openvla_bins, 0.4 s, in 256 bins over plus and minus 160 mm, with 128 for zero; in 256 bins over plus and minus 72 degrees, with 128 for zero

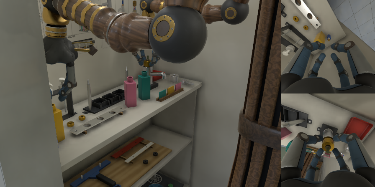R 38 -167 1402, 1 93 37, 90 -16 40, 54, tips 0 -37 179, 36 1 179, 0 37 179, -37 0 179. L -268 0 845, -12 93 34, 87 27 -42, 35, tips 0 27 179, 27 0 179, 0 -27 179, -27 0 179. Base. Camera 1354, -1 -93 -37

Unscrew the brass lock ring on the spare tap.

128 128 128 128 129 128 65 128 130 128 126 127 128 128 126 128 130 128 128 128 128 128 128 128 128 45 128 128 128 128 128 128 128 128 128 128 128 128 128 128 128
